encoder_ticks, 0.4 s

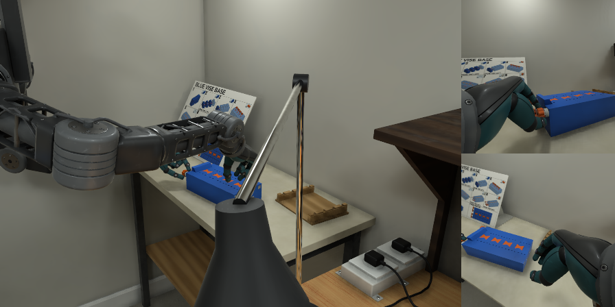R joints 72 54 -81 91 90 -43 19, 609 -184 144, -14 35 -93, 93 36 0, 20, tips 15 29 124, 24 64 125, 6 64 125, -10 40 66. L joints -11 13 -23 112 -44 -25 83, 530 102 54, 66 -39 -64, -75 -34 -57, 10, tips 15 -28 125, 16 -63 125, 7 -43 71, -10 -41 62. Torso joints 429. Base. Camera 271 -1178 595, 29 89 -34, 95 -31 0
2867,2658,1124,3086,3067,1558,2261,20,15,29,124,24,64,125,6,64,125,-10,40,66,1920,2194,1784,3320,1548,1761,2997,10,15,-28,125,16,-63,125,7,-43,71,-10,-41,62,429,0,0,2048

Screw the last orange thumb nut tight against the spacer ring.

2867,2658,1124,3086,3067,1557,2261,21,15,29,124,24,64,125,6,64,125,-10,40,66,2021,2300,1730,3363,1879,1548,2943,14,16,-24,124,16,-67,125,7,-44,72,-10,-41,63,429,0,0,2048
